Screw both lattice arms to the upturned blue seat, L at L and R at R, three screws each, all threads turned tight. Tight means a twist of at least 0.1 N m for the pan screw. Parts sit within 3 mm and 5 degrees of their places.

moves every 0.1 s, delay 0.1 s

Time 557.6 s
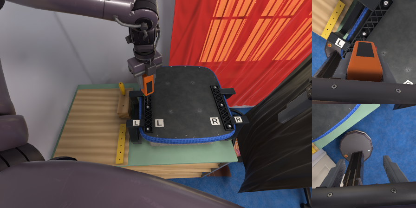C555 R571564280500600501589500455069e597491205 L490607348499600500585501553042e427514315 E517555

L495508503
L497507502
L499505500
L500503498
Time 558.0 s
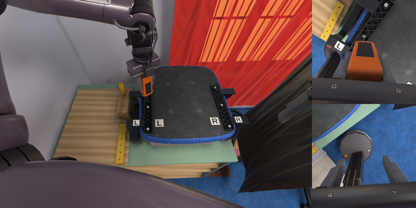C555 R571564280500600501589500455069e597491205 L489610349500600500585500552042e426516316 E517555

L500503498
L500505498
L500506499
hold
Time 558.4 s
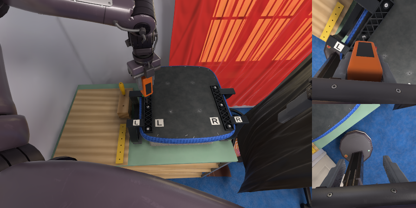C555 R571564280500600501589501455069e597491206 L489611350500600500585500552042e427516317 E517555

L499507499
hold
hold
hold
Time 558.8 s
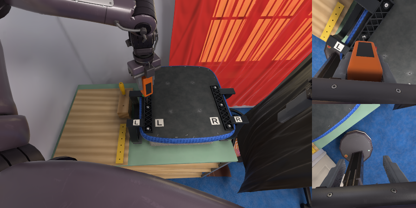C555 R571564281500600501589501455069e597491206 L489611350500600500585500552042e427516317 E517555

L499507499
hold
L499507499
hold
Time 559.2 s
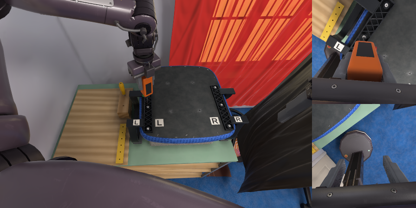C555 R571564281500600501589501455069e597491206 L489611350500600500585500552042e427516317 E517555

L499507498
hold
hold
L499507499
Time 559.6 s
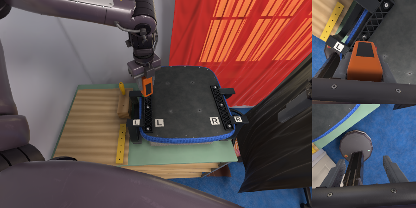C555 R571564281500600501589501455069e597491206 L489611350500600500585500552042e427516317 E517555

hold
hold
L499507499
hold
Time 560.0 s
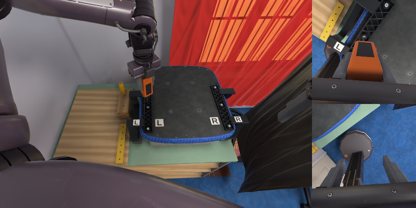C555 R571564281500600501589501455069e597491206 L489612350500600500585500552042e427516317 E517555

L499507498
hold
L499507499
L499507499
